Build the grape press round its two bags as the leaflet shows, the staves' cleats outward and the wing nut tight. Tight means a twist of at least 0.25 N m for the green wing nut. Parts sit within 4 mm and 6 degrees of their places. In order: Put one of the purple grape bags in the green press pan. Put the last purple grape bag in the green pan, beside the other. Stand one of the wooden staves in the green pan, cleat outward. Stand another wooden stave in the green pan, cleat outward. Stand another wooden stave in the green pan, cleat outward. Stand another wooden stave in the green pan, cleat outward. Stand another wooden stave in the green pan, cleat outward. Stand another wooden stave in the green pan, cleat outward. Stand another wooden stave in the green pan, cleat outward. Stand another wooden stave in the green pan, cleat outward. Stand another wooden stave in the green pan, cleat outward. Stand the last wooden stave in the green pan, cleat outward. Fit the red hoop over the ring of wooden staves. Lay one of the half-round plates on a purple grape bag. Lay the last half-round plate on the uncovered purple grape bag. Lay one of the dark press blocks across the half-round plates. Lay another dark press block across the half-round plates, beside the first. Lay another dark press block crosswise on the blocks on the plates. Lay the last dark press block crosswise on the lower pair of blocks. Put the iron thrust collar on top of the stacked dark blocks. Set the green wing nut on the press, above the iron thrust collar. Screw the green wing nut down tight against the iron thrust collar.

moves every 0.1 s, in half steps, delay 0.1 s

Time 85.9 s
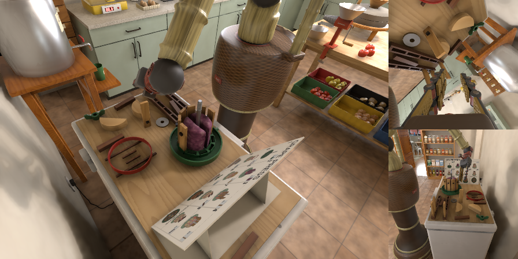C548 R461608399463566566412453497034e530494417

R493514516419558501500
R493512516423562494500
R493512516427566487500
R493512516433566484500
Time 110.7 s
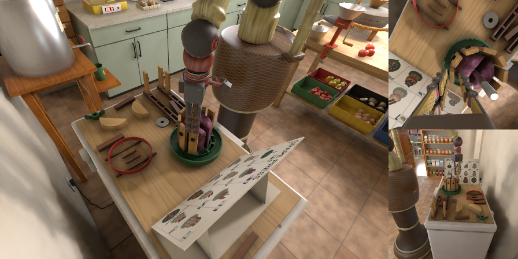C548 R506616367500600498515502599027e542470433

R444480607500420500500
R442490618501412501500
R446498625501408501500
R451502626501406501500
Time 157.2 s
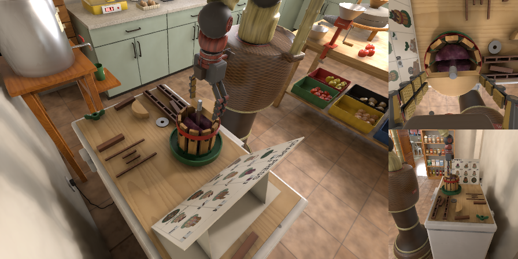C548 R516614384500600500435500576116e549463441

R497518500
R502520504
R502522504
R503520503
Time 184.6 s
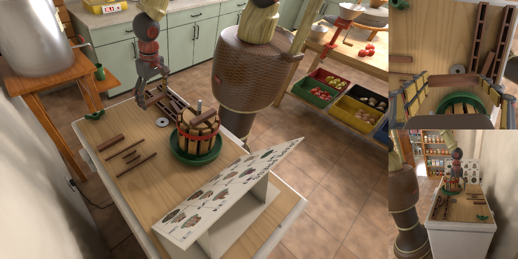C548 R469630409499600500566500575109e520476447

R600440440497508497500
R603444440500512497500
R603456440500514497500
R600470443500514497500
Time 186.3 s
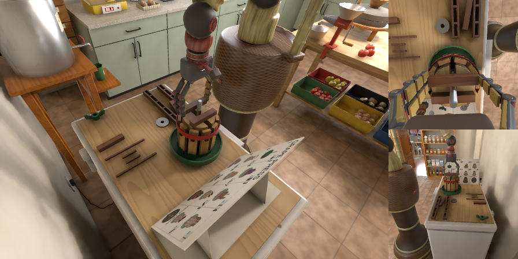C548 R507615386500600501576500565109e544465441

hold
R504502496
R505510491499502501500
R505514491
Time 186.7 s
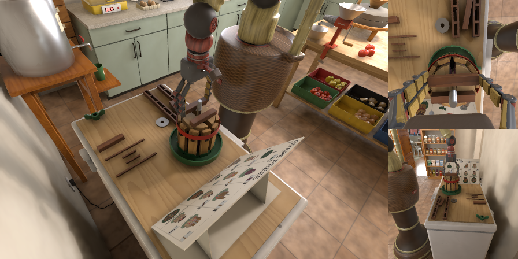C548 R507616386500600501576500565109e544465441

R503512497500500500511
R500506503
R499500504
R500496503497500500500
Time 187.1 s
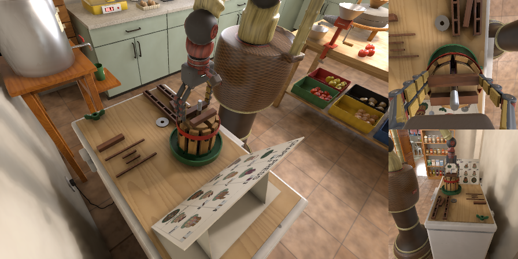C548 R507619384500600501576499565109e543467439

hold
hold
hold
hold
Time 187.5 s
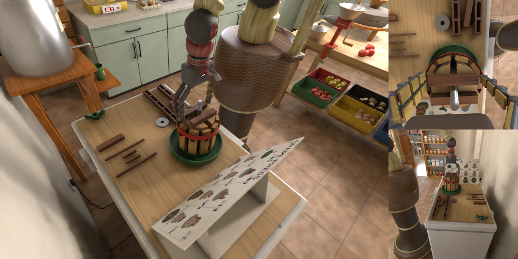C548 R507619384500600500576500565120e543467439

hold
R502496504
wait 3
R500480503
R497468503500500500508
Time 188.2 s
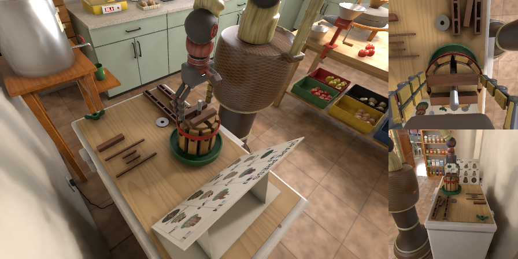C548 R507619385500600500576500565120e543467439

R477468504
R454486509
R414506507
R383522505
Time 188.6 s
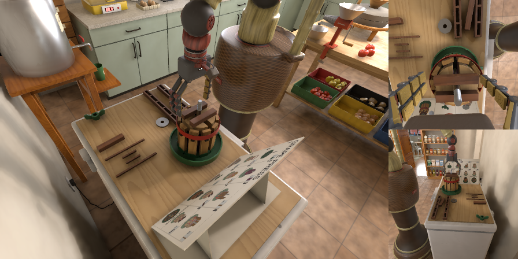C548 R503614385500600500576500565120e543465441

R367534505500498500500
R369540503
R373548499
R377554494
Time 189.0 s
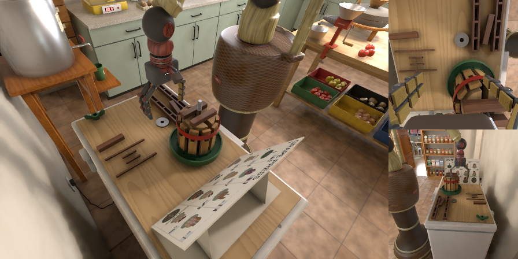C548 R475622385501600500576499565128e523478437

R382566489
R385572483
R389578481
R390580480499498504500
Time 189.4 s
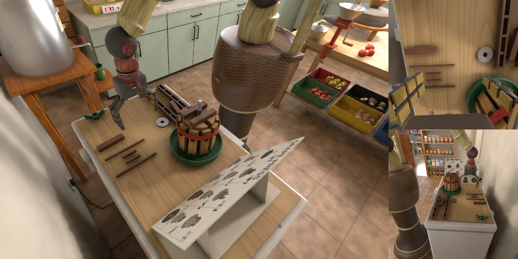C548 R454634383502600501576498566128e510492433

R393582480499496504500
R399578482499494504500
R423562489
R452542493497496503500
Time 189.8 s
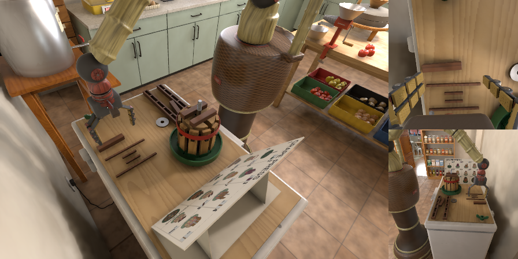C548 R429652378501600501574498568128e494520428

R479518496
hold
R501496501
hold
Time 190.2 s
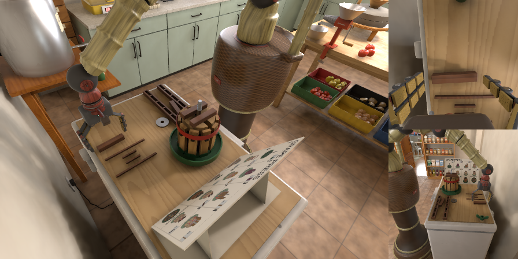C548 R425656377501600501573499569128e493524428

hold
hold
hold
hold
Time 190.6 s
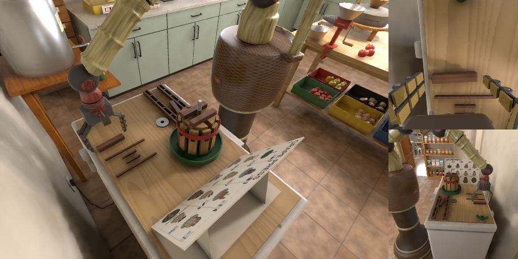C548 R425657377500600500573500569128e493524428

R501494501
hold
hold
hold
R504504504
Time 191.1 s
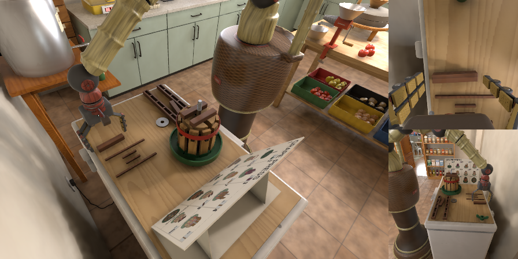C548 R424657377500600500573500569128e493524428

R509512505
R509520505
R503520503499500501500
R500512503
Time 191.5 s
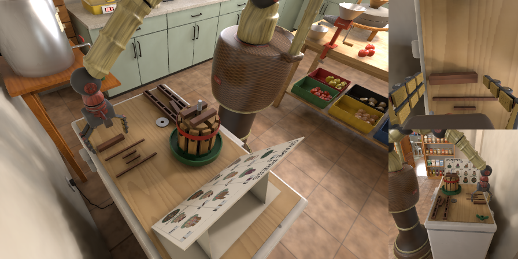C548 R425660377500600500573500569128e493525427

hold
hold
R503496503500500500468
hold
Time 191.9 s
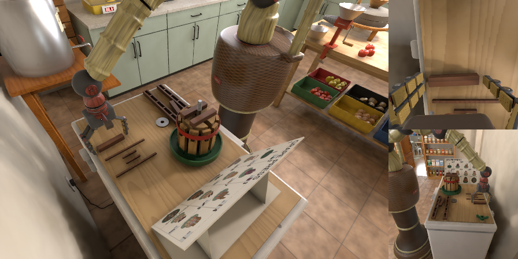C548 R425661377500600500573500569128e492526427

hold
hold
hold
hold
